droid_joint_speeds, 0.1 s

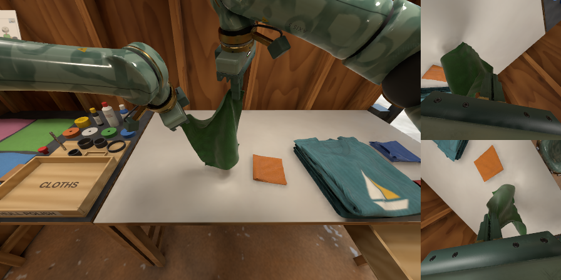R joints 120 13 -81 78 140 -138 54, 561 -70 1151, 29 -14 -95, -83 45 -32, 2. L joints 129 33 -105 114 95 -78 45, 557 82 1079, 62 -15 -77, 73 47 50, 2. Torso joints 268. Base. Head 0 40. Camera 181 0 1312, 76 0 -65, 0 -100 0

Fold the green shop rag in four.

[-0.13, 0.08, 0.18, 0.27, -0.14, 0.07, -0.30, 0.97, 0.16, 0.04, 0.07, -0.22, 0.73, -0.25, -0.79, 1.00, -0.001, 0.000, 0.000, 0.00, 0.00, 0.00]
